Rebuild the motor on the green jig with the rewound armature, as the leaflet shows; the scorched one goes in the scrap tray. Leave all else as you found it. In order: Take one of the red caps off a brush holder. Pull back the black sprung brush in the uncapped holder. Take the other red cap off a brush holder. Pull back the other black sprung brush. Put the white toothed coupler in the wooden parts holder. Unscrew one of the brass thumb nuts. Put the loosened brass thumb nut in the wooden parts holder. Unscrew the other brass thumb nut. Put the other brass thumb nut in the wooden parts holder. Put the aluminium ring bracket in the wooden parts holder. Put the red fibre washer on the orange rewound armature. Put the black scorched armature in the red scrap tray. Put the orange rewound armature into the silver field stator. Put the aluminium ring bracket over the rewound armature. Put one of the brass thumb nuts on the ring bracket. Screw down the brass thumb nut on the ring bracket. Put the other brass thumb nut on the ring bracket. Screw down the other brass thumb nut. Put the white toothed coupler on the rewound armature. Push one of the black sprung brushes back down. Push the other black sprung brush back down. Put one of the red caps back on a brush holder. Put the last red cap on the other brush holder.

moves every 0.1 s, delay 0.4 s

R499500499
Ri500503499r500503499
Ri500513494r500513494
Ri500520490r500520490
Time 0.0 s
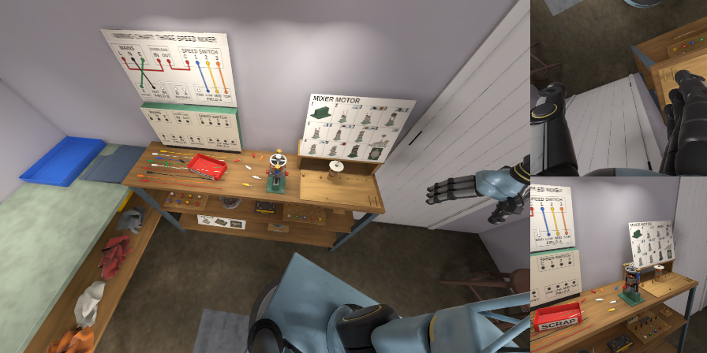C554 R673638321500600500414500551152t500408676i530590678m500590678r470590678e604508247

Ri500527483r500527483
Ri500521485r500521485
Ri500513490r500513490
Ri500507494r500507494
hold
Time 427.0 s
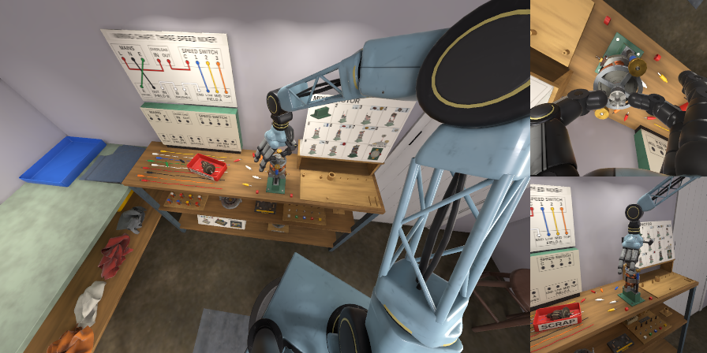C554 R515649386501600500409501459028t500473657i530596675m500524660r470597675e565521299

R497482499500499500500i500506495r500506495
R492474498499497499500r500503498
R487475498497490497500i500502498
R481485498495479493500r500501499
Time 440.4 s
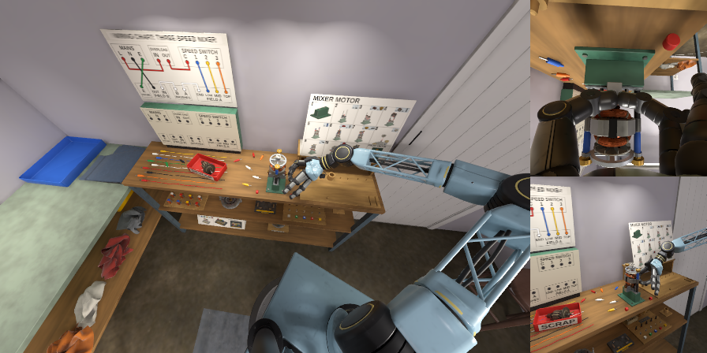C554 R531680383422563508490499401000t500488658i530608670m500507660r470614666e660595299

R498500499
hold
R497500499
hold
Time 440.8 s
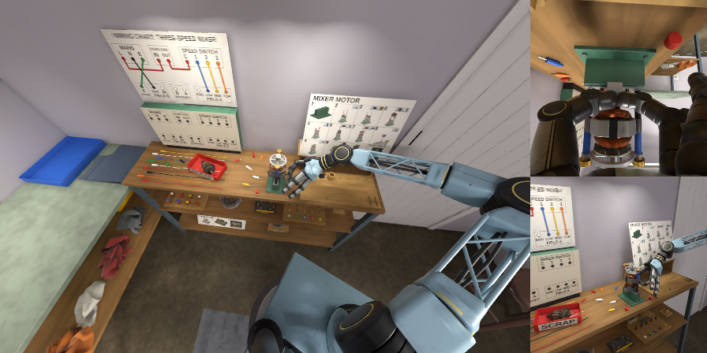C554 R530680383422563508490499401000t500488658i530605671m500507660r470610669e661599299

R498501499
R499500499
R499500499
hold
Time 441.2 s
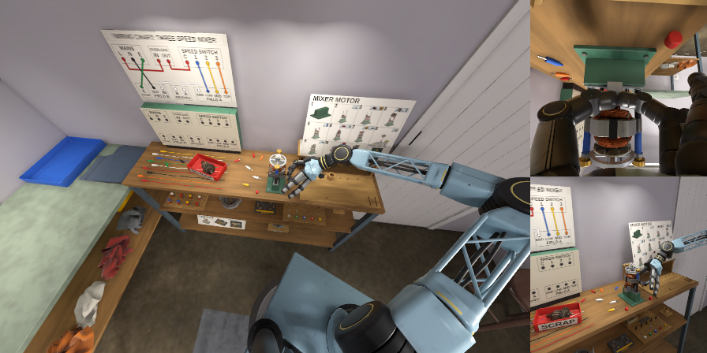C554 R530680383422563508490499401000t500488657i530605671m500507660r470610669e661599299

R499501499
hold
hold
Rr500505496
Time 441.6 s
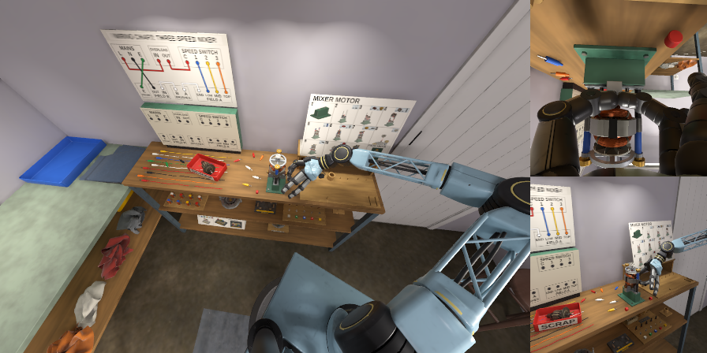C554 R530680383422563508490499401000t500488657i530605671m500507660r470610669e661599299

Rt500500499i500503498m500499498
Rt500493501i500511493m500508500r500505496
Rt500486502i500516489m500516500r500513490
Rt500486501i500515488m500516500r500511491
Rt500487501m500511500
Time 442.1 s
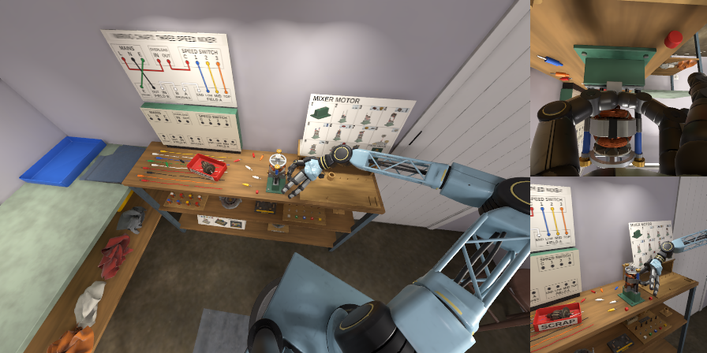C554 R530680383422563508490499401000t500488657i530605671m500507660r470610669e661599299

R499501499t500492500r500505496
Rt500498500r500505496
hold
Rr500505496
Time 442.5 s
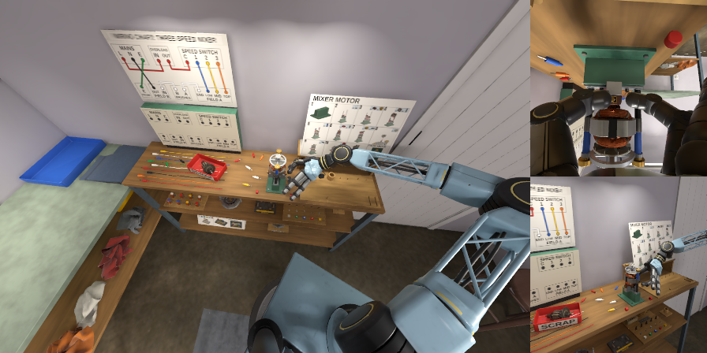C554 R530680383422563508490499401022t500476658i530621660m500522660r470617663e661599299

Rt500501500
R504500498
R509501497r500503497
R511503490500500496500
R508506481499500491500
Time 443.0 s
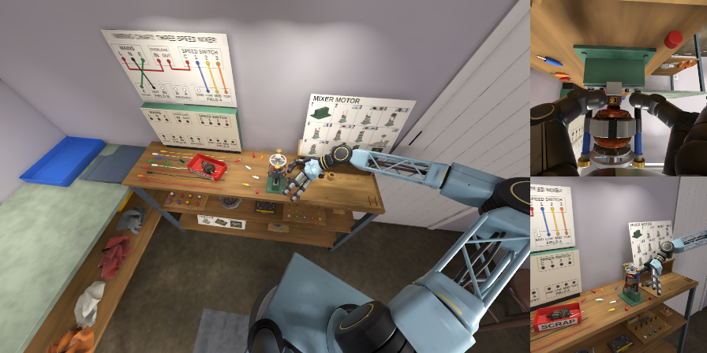C554 R530680383422563508490499401030t500472658i530624657m500525660r470622659e661600299

R503510470498500485500e485456501
R500514461498500480500e478449504
R498517464498500480500e474453508
R498518473498500485500e473463512
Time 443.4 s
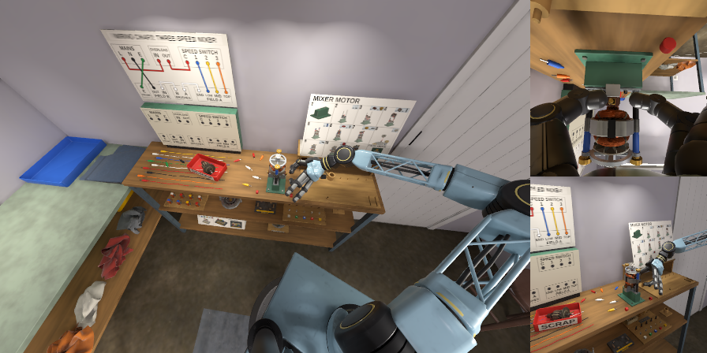C554 R533681381424564508490500401029t500473658i530624657m500525660r470623659e662598297

R499519485499500491500e481481512
R500516493e492499510
R500511497e498507507
hold
